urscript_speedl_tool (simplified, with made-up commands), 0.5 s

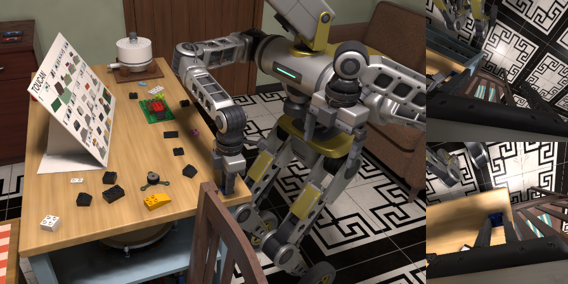R 52 670 753, 0 100 0, 34 0 -94, 25. L 268 482 671, 0 100 0, 58 0 -82, 110. Base. Camera 1509, 1 57 82, 100 -2 0

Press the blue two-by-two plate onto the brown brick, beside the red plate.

right: speedl(in_tool([-0.012, -0.006, -0.198, 0.01, 0.01, 0.53]), a=5)
right: rq_move(225)
left: speedl(in_tool([0.000, 0.000, 0.000, 0.00, 0.00, 0.00]), a=5)
left: rq_move(0)
set_base([0.000, 0.000, 0.000])
